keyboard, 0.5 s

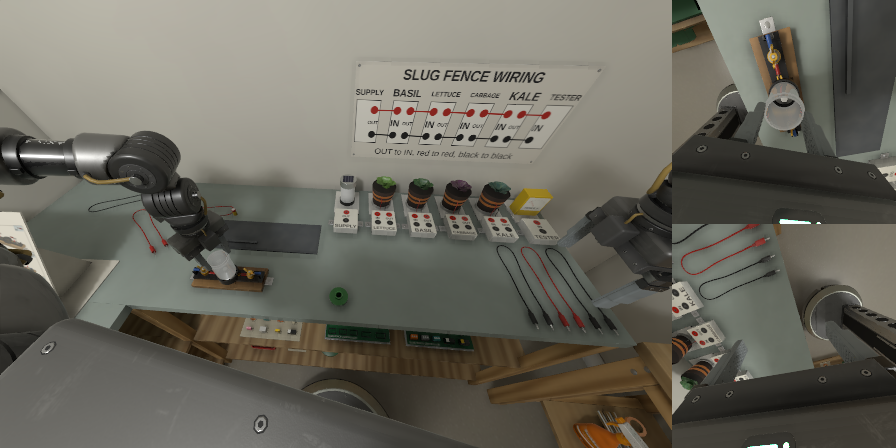R 436 346 202, 0 100 0, -18 0 -98, 110. L -313 497 324, 0 100 0, 52 0 85, 51. Base. Camera 617, 0 75 66, 100 0 0

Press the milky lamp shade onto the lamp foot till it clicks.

L> f12 x6
